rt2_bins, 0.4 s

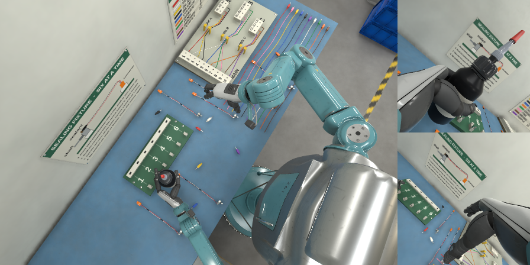R 449 -190 342, 0 0 -100, 100 0 0, 96, tips 15 -12 123, 21 106 124, 4 106 125. L 519 100 124, 40 -92 -6, -92 -40 0, 53, tips 14 -19 124, 20 -100 126, 4 -74 126. Base. Camera 392 81 1139, 10 -18 -98, -88 -47 0

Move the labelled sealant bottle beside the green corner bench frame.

0 128 128 128 128 128 128 0 128 128 128 128 128 128 128 128 128 148 198 128 128 128 170 155 128 128 128 128 128 128 128 128 128 128 128 128
